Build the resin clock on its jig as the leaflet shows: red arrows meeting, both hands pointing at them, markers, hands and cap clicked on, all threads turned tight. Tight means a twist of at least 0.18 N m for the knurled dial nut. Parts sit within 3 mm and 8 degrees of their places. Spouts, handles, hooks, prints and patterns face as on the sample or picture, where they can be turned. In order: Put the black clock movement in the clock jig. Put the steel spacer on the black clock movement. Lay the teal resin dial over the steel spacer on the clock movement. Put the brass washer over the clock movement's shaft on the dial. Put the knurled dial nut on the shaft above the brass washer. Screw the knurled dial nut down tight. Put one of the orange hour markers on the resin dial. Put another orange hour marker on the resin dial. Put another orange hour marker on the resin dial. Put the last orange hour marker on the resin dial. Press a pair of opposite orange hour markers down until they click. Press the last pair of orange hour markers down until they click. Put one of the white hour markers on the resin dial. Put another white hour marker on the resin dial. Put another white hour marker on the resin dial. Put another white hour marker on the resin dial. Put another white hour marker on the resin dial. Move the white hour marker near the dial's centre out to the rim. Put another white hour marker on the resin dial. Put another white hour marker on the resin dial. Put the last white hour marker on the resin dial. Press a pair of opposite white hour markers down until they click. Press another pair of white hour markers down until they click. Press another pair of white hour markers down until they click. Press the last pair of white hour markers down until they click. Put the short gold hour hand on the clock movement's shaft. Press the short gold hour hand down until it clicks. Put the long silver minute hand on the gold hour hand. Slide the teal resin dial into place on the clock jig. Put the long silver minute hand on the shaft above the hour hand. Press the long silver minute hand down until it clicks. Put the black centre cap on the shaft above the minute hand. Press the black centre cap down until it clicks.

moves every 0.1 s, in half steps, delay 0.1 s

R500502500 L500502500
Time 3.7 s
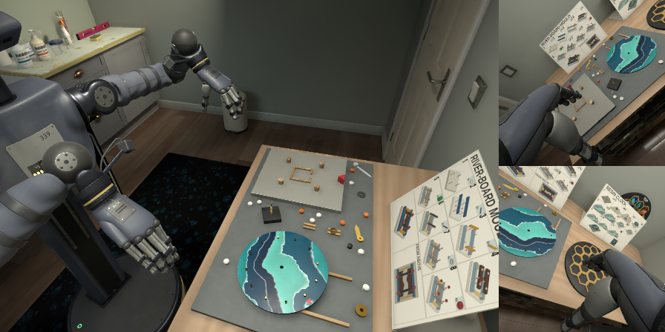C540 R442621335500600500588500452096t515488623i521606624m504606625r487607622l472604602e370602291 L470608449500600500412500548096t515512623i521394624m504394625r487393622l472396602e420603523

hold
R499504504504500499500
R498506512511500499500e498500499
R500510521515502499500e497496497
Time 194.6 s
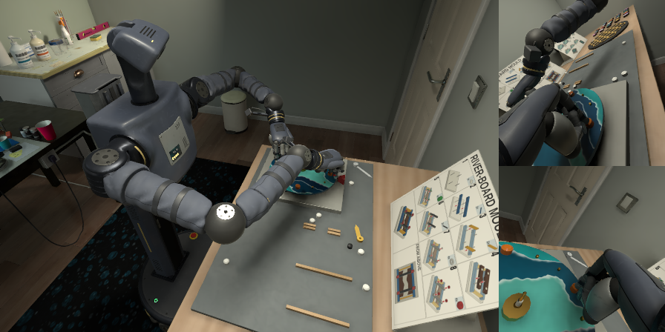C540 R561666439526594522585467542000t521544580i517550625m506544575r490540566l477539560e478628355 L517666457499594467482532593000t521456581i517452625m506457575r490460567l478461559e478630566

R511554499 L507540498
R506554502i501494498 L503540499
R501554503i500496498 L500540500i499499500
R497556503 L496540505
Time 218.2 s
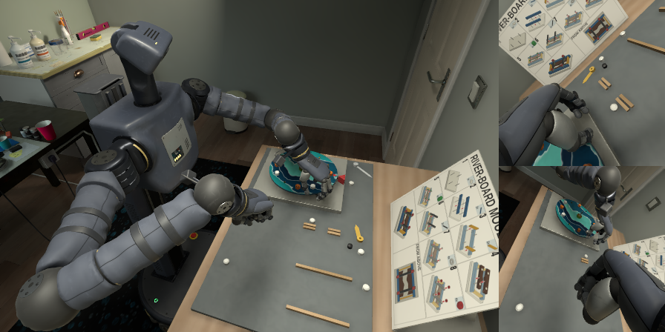C540 R491639361500600500563500578000t521544580i517548624m506544575r490540566l477539560e409612306 L541664407499600500409500541025t515473624i524433625m506433625r490460563l478461559e516647491

L491524455500466500500r500500502e492498434
L491528462500468500500e494490446
L494532473501478498500r500500501e498486466
L495530482501488498500e498496480
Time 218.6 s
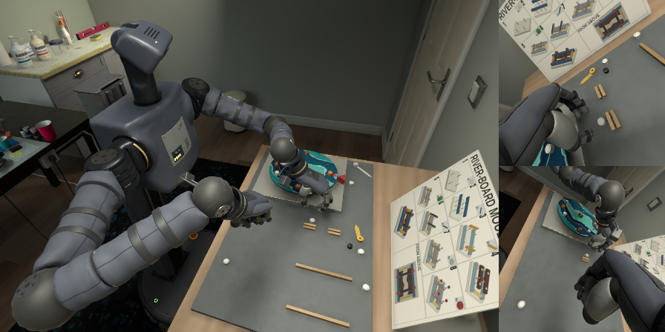C540 R491639361500600500563500578000t521544580i517548624m506544575r490540566l477539560e409611306 L540668399499600500402499520026t515473624i524433625m506433625r490460565l479461560e515646481

L496518492
L496508499
hold
hold
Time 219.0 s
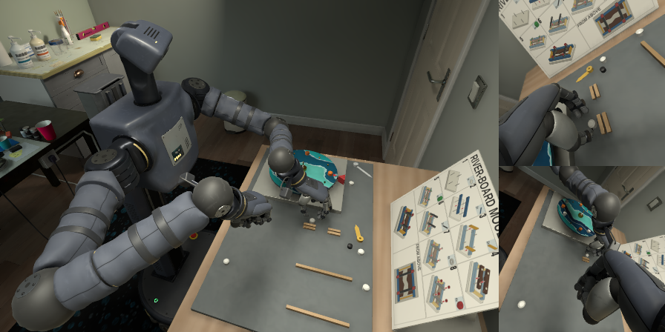C540 R491639361500600500563500578000t521544580i517548624m506544575r490540566l477539560e409611306 L540672396500600500401500515026t515473624i524433625m506433625r490460566l479461560e515646479

hold
L499516502
L499532504t500497500i500503500m500504500
L497536503t500496500i500504500m500505500
L497528501i500504500m500505500
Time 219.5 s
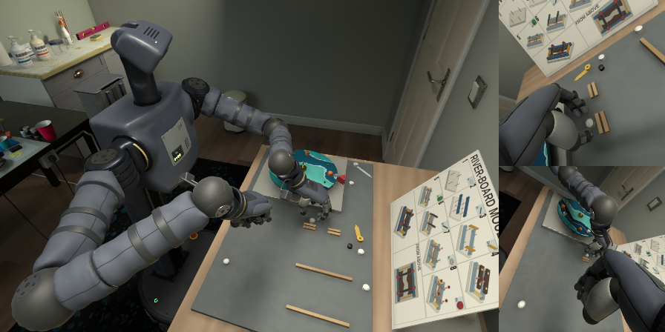C540 R491639361500600500563500578000t521544580i517548624m506544575r490540566l477539560e409611306 L540676396500600500401500515023t515472624i524434625m506435625r490460566l479461560e514648480

L497516501t500497500i500504500m500505500
Lt500497500i500504500
Li500504500
Lt500498500i500501500
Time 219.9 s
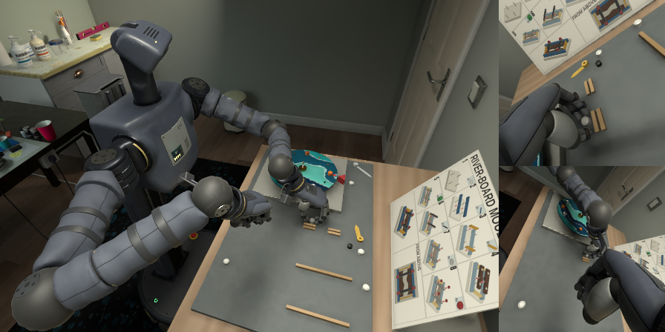C540 R491639361500600500563500578000t521544580i517548624m506544575r490540566l477539560e409611306 L540679396500600500401500515015t515469624i524438625m506440625r490460566l479461560e514649480

Lt501491498i499504499m500504498r500500499l500500498
L499502502t501485496i499507498m500507497r500500497
L500486506500502500500t502482494i499508497m500508496l501500497
L500462515500504500500m500508497r500500497
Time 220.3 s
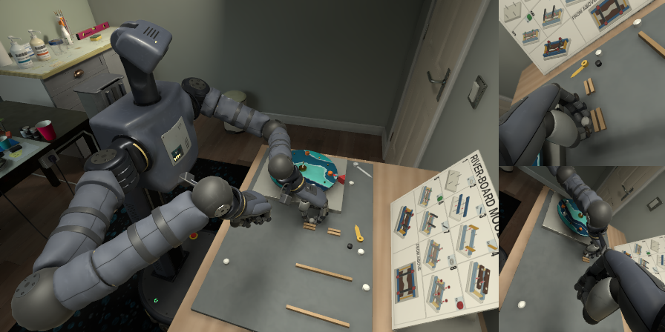C540 R491639361500600500563500578000t521544580i517548624m506544575r490540566l477539560e409611306 L539679396500600500401500515009t515466624i524441625m506443624r490460564l479461558e514649480

L495432528500512500500t501486495r500500497l501499498
L493414542500522500500t501488496l500500498e521460540
L493412561500526500500m499507497r500500497l500500498e522460564
L494424578500528500500t501489496i498507498l500500498
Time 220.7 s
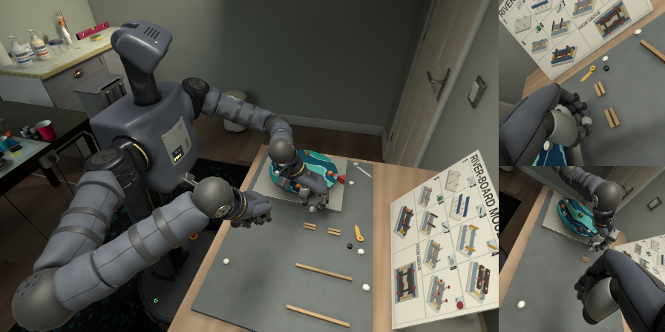C540 R491639361500600500563500578000t521544580i517548624m506544575r490540566l477539560e409611306 L539664403500600500404500527008t515465624i524441625m507443625r490460561l479460555e518641489

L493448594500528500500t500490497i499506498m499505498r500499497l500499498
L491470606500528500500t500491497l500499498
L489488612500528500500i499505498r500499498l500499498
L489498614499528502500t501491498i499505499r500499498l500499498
